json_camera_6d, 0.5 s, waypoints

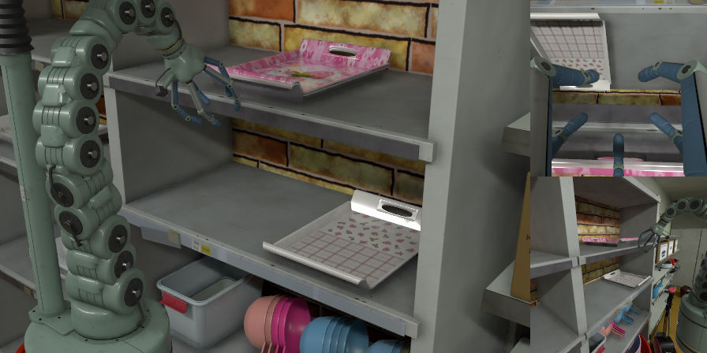R -112 -160 1603, 42 58 70, -4 -76 65, 86, tips 0 -50 191, 47 -15 192, 29 40 192, -29 39 192, -47 -15 192. Camera 2009, -1 -93 -37
{"arm": {"position": [-0.112, -0.160, 1.603], "rotation": [-0.907, 0.300, 0.294, -0.042, -0.761, 0.648], "gripper": 0.086, "thumb": [0.000, -0.050, 0.191], "index": [0.047, -0.015, 0.192], "middle": [0.029, 0.040, 0.192], "ring": [-0.029, 0.039, 0.192], "little": [-0.047, -0.015, 0.192]}}

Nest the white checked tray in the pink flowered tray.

{"arm": {"position": [-0.112, -0.118, 1.617], "rotation": [-0.908, 0.301, 0.292, -0.045, -0.762, 0.646], "gripper": 0.087, "thumb": [0.000, -0.050, 0.191], "index": [0.047, -0.016, 0.192], "middle": [0.029, 0.041, 0.192], "ring": [-0.029, 0.040, 0.192], "little": [-0.047, -0.015, 0.192]}}
